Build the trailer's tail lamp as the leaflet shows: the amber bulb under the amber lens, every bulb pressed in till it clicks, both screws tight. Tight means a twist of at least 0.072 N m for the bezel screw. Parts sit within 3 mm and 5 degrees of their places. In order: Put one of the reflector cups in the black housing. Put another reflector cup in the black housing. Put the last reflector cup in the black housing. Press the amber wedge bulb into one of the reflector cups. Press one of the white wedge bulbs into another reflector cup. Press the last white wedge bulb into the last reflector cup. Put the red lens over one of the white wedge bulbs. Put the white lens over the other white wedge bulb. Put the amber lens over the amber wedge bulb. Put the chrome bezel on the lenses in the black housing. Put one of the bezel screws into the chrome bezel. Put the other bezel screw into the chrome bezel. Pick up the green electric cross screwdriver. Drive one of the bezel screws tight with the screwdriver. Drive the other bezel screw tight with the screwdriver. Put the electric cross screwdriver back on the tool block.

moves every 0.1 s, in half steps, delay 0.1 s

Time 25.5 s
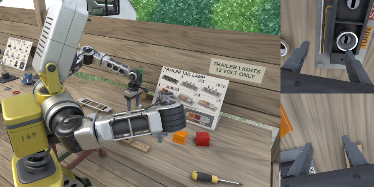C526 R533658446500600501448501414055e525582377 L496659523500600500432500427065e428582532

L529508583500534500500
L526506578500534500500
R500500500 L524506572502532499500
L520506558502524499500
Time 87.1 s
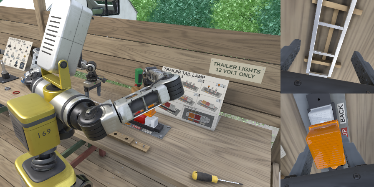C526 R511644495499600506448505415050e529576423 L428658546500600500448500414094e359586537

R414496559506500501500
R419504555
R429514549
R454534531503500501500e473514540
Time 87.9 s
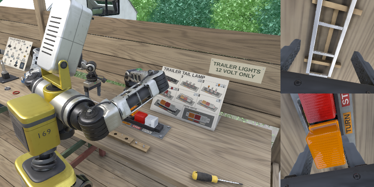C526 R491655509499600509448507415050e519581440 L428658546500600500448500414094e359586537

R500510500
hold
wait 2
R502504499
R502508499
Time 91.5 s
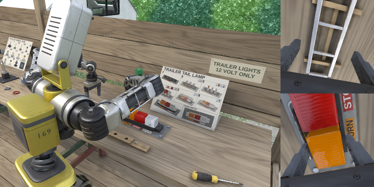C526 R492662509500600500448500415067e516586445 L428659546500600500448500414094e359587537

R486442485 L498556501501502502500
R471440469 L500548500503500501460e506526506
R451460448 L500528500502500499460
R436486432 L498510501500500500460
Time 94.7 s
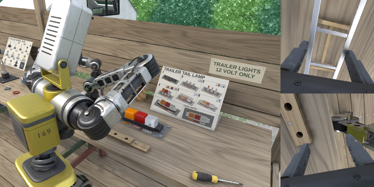C526 R447651462500600500448500415067e509565442 L441650538500600502448502415069e373582540

L589496446502500496500
L589496446
L589496446503500498500
L589496446503500498500
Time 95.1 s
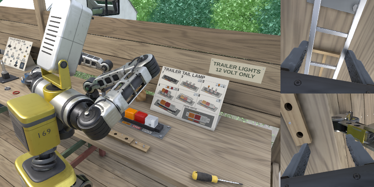C526 R447651462500600500448500415067e509565442 L460649527502600503448504415069e393579539

L589496446e594490477
L587496448502500496500e592494470
L587496448e589498465
L589496446503500498500e588502459
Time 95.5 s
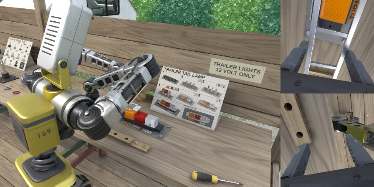C526 R447651462500600500448500415067e509565442 L480649516503600506448506415069e413578533

L589496446503502498500e588504452
L587496448502502496500e581508449
L581504452502500496500e573510447
L571512458503500498500
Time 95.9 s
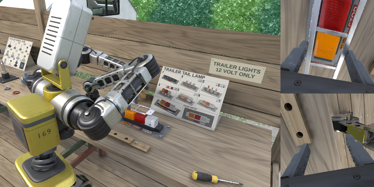C526 R447651462500600500448500415067e509565442 L498648504504600507448508415069e431580522

L545526474503500498500
L520534490
L504524500
hold
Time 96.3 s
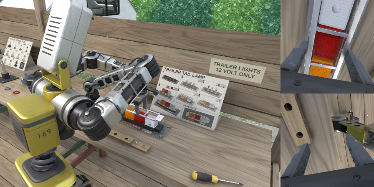C526 R447651462500600500448500415067e509565442 L507654499505599509448510415069e437583517

L500500500
hold
L498502501
L498506501
L498508501497500499500
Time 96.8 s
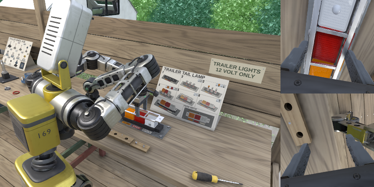C526 R447651462500600500448500415067e509565441 L507654499505599509448510415069e437584518

L498508501
L498506501
L502504503
L503502505498500501500
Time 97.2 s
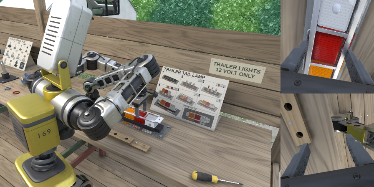C526 R447651462500600500448500415067e509565441 L506656500505600508448509415069e437585518

L502502503490500506500
L501504502485500510500
L500504500488500507500
hold
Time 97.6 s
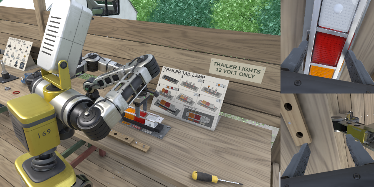C526 R447651462500600500448500415067e509565441 L507656500501600500448500415069e438588518

hold
L500502500
L500504500
L500510500
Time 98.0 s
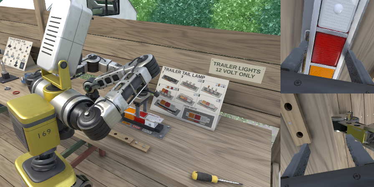C526 R447651462500600500448500415067e509565441 L507657500500600499448500415069e438588518

L499512498
L497512499
L498510501
L500510500
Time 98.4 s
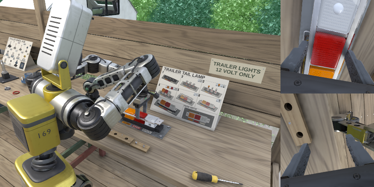C526 R447651462500600500448500415067e509565441 L506659500500600500448500415069e438589518

L500512500
L500512500
L500512500
L500512500
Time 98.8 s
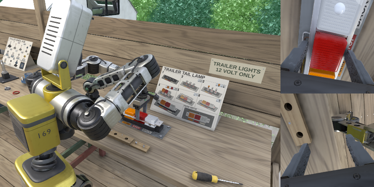C526 R447651462500600500448500415067e509565441 L506662500500600499448500415069e438590518

L500510500
L500510500
L500510500
L500512500
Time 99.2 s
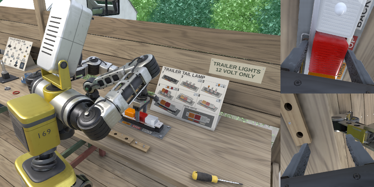C526 R447651462500600500448500415067e509565441 L506664500500600500448500415069e438592518

L500512500
hold
hold
L500504500497500499519
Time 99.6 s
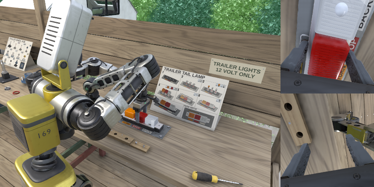C526 R447651462500600500448500415067e509565441 L506666500500600500448500415069e439592518

hold
hold
hold
hold
hold
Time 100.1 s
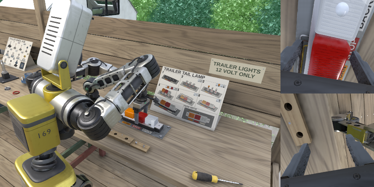C526 R447651462500600500448500415067e509565441 L506666500500600499448499415088e438593518

R521506496500500500460 L500478500
R546510490500500500460 L500452500
R573516485500500500473 L497430507
R590518481 L487422520
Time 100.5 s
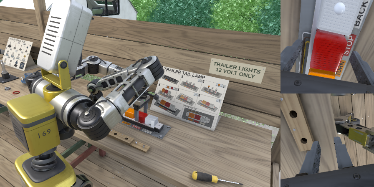C526 R456653460500600500448500415025e516567435 L506657501501600499448499415088e437588519

R599520481 L470440547
R600522480e557514414 L454468569
R602522481 L443484583
R602520481 L442486584
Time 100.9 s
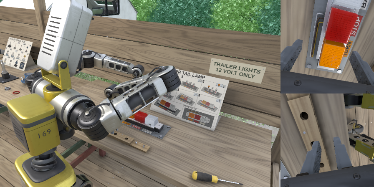C526 R477657456499600500448500414025e529570417 L497648514501600499448499415088e426583527

R600520480 L443488583
R593520479 L443490583e439488531
R573516485500502500500 L443488586e442490527
R551510491 L442486584
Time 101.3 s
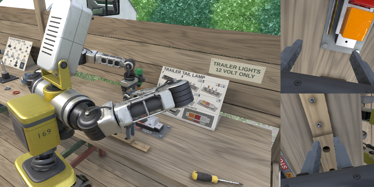C526 R496661452499600500448500415025e535575400 L485646532501600499448499415088e413582534

R526506496 L442488584
L444488584
R502500499 L444488584
L444488584
